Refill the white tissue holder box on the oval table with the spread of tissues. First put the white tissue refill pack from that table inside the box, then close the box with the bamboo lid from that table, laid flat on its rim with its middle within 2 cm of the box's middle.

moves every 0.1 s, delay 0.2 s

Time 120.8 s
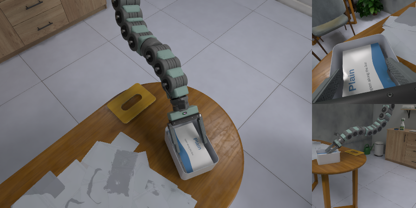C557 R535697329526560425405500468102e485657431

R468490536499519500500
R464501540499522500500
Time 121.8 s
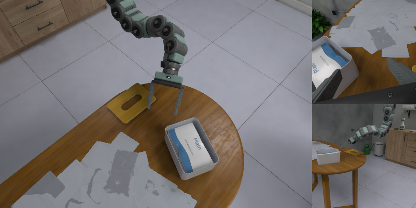C557 R503696370471558424407501536102e487667466

R472527543500523502500e530506533
R479524539500520501500e530502530
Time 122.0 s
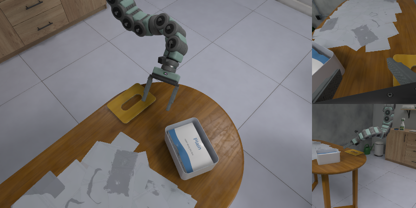C557 R496700379459557429414501551102e490669472

R484518529500515501500e523500520
R490511519500510500500e515498511
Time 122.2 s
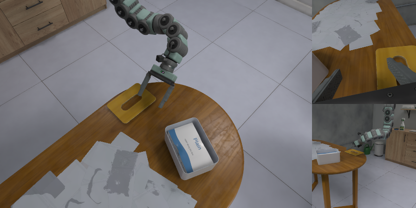C557 R491706388448557436423500564102e496669478

R496505508500505500500e508498504
hold
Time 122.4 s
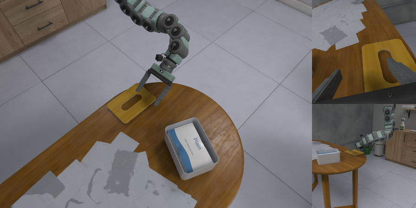C557 R488709393442556441429500571102e499669481

R500500500
hold
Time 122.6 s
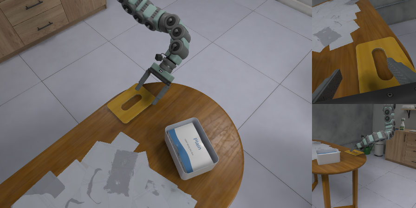C557 R487710395440556443431500572102e500669481

R500500500500500500477
R497503497
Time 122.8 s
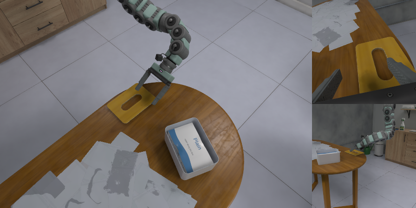C557 R487710395440556443431500572102e500669481

R493507493
R487512489
R484515486
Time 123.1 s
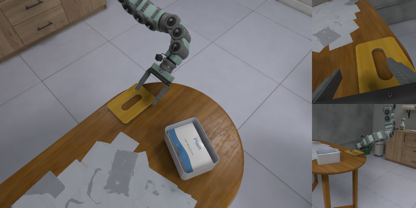C557 R487711394440556443431500573102e499669480

R484517485
R486516486
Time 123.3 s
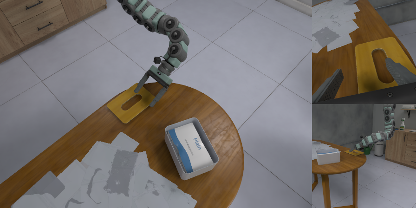C557 R483714391440556443431500573087e497671478

R490514490
R493511494
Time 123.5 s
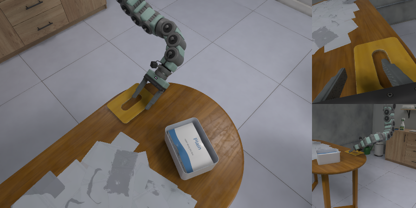C557 R480717388440556443431500573079e495672476

R497507497
R499503499
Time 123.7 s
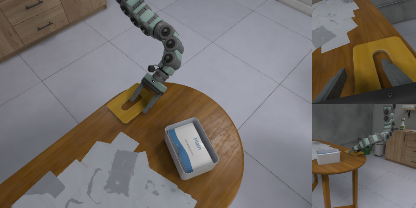C557 R478720386440556443431500573079e494673475

hold
hold
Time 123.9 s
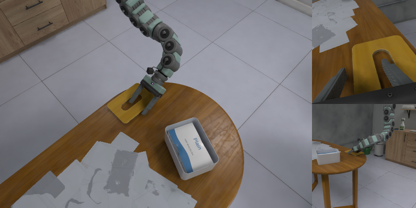C557 R477721386440556443431500573079e494673475

R500500500501500500462
hold
hold
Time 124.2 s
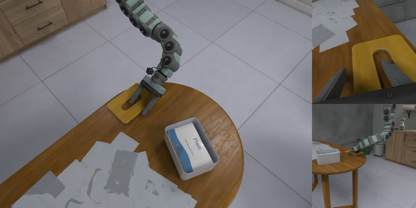C557 R478721386440556443431500572079e494673475

hold
hold
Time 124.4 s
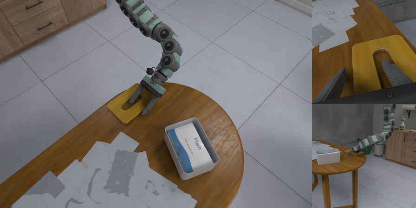C557 R478721386440557443431500573079e494673474

hold
hold
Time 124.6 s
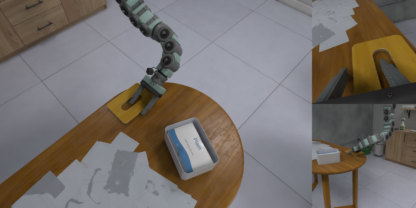C557 R478721386440557443431500573064e494673474

hold
hold
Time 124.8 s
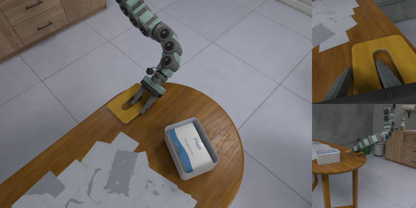C557 R478721386440557443431500573052e494673474

hold
R501496500
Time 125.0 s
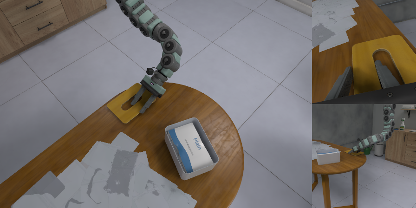C557 R478721386440557443431500573051e494673474

R502486498500498500500
R506476493500495500500
R514467484499490500500
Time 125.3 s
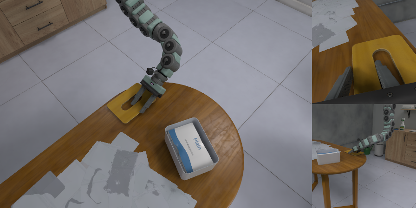C557 R478721386440557443431500573051e494673474

R522461475499485501500
R525461471500482501500
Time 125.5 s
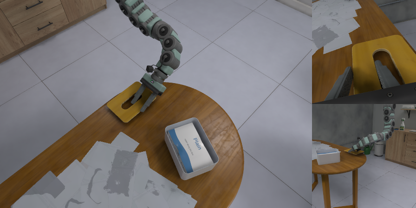C557 R479715384444557441427500569051e493671475

R527462470499480501500
R529467470499480501500
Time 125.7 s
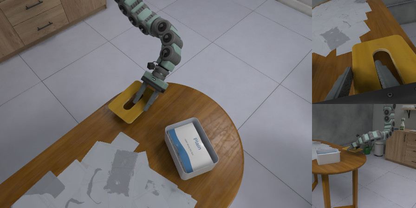C557 R485706378451557434420500560051e493668473

R533472470499480500500
R538479469500480500500
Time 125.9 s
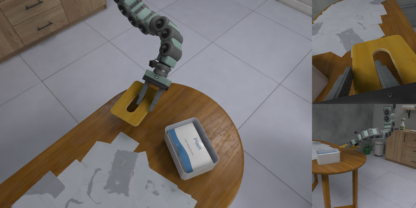C557 R489700374458557429414500551051e492668473

R541486469500480500500
R545491468499480500500
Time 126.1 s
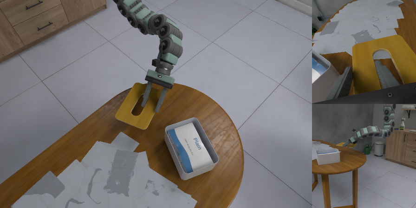C557 R497693366471557423406500535051e492665468

R547496469499480500500
R548499469500479499500
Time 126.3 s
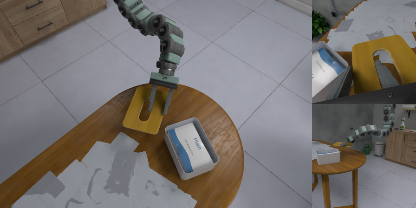C557 R506690359482557420402500521051e493664463

R548500470500479499500
R549499469500480499500
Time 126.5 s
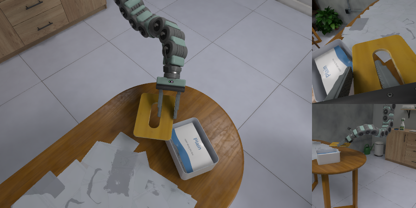C557 R516690353493556418400499507051e494663458

R548501471500480500500
R547500472500480499500
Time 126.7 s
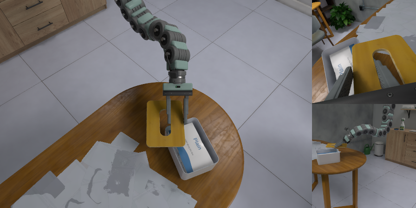C557 R526690346506556418400499493051e495662451

R539504476501483499500
R525510485501489499500
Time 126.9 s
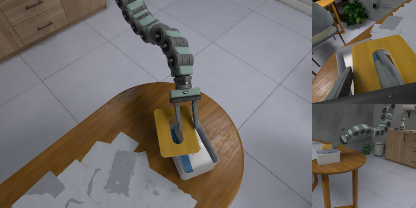C557 R536690340517556419402499479051e496660444

R512513493
R503510500500498500500
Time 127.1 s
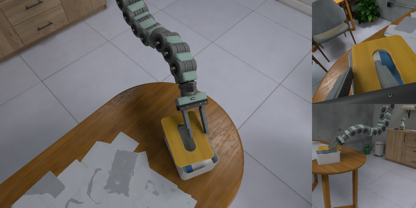C557 R544691335526557422405500468051e497659439

hold
hold
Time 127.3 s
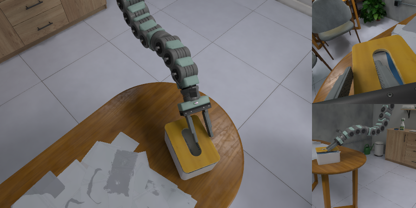C557 R546693334528556422406500466051e496659438

hold
hold
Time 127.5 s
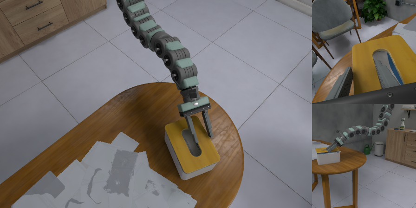C557 R546694334529556422406500465051e496659438

hold
R501504501500501500500
R501507502
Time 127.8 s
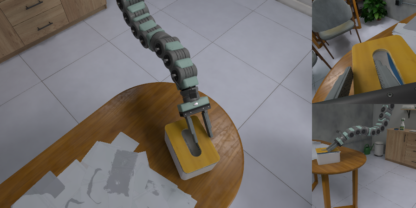C557 R546694334529556422406500465051e496659438

R501509502
R499507501
